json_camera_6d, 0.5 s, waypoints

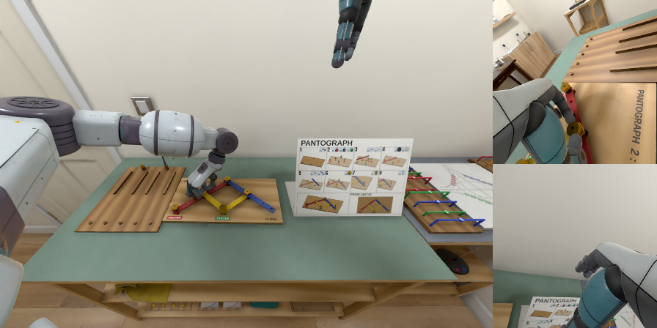R 208 -242 362, 0 78 63, 45 -56 69, 119, tips 21 -14 152, 30 130 154, 6 130 155. L -176 126 686, 0 76 65, 72 -45 53, 11, tips 26 -36 133, 27 -78 135, 9 -56 78. Base. Camera 570, 0 -77 -63
{"right": {"position": [0.208, -0.242, 0.362], "rotation": [-0.892, -0.283, 0.351, 0.451, -0.565, 0.691], "gripper": 0.119, "thumb": [0.021, -0.014, 0.152], "index": [0.030, 0.130, 0.154], "middle": [0.006, 0.130, 0.155]}, "left": {"position": [-0.176, 0.126, 0.686], "rotation": [-0.693, -0.465, 0.551, 0.721, -0.450, 0.528], "gripper": 0.011, "thumb": [0.026, -0.036, 0.133], "index": [0.027, -0.078, 0.135], "middle": [0.009, -0.056, 0.078]}, "base": [0.000, 0.000, 0.000]}

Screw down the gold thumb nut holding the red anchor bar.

{"right": {"position": [0.209, -0.242, 0.363], "rotation": [-0.893, -0.283, 0.349, 0.449, -0.566, 0.691], "gripper": 0.119, "thumb": [0.021, -0.014, 0.152], "index": [0.030, 0.130, 0.154], "middle": [0.006, 0.130, 0.155]}, "left": {"position": [-0.176, 0.096, 0.662], "rotation": [-0.693, -0.469, 0.548, 0.721, -0.451, 0.526], "gripper": 0.020, "thumb": [0.025, -0.031, 0.133], "index": [0.026, -0.086, 0.135], "middle": [0.009, -0.056, 0.086]}, "base": [0.000, 0.000, 0.000]}
